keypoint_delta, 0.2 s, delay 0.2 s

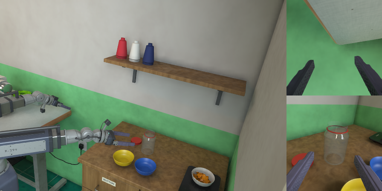R 8 706 1041, 91 25 34, 35 0 -94, 80. L -486 779 1492, 49 56 67, -80 0 59, 80. Camera 1598, 4 39 92, 99 -11 0

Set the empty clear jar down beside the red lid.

R496500499501499500500499500
